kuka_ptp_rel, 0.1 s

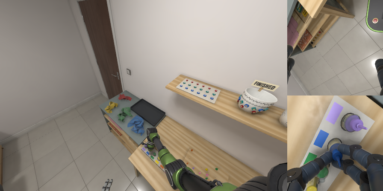R joints -17 18 55 15 -104 26, 479 -81 858, 10 -2 -100, 98 -16 10, 0, tips 0 -11 144, 12 13 147, -12 1 144. L joints -6 -56 137 0 -92 1, 167 212 1011, 48 -5 -88, -87 8 -48, 126, tips 0 75 145, 12 -74 147, -12 -74 147. Torso joints 829. Base. Camera 117 -2 1845, 76 -3 -65, -4 -100 0

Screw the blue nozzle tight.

R: PTP_REL {A1 0.72, A2 -1.38, A3 1.95, A4 4.01, A5 4.33, A6 9.80}
R: SET_index({index_x 0.0, index_y -1.7, index_z -1.8})
R: SET_middle({middle_x 0.0, middle_y 1.8, middle_z 0.5})
